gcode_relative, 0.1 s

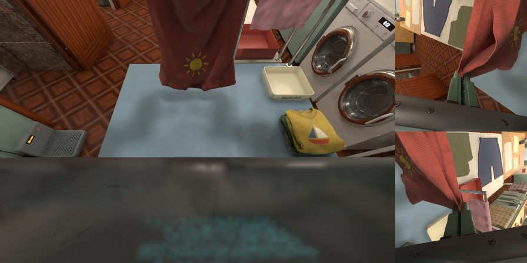R 597 -110 1236, 70 1 -71, 71 0 70, 3. L 594 112 1237, 71 -1 -70, -70 1 -71, 3. Base. Head 0 63. Camera 165 0 1318, 45 0 -89, 0 -100 0

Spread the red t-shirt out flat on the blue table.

T1 G91 G1 X3.0 Y-0.5 Z0.0 A0.0 B0.0 C0.0 S0.0
T2 G91 G1 X3.0 Y0.5 Z-0.1 A0.0 B-0.2 C0.0 S4.8
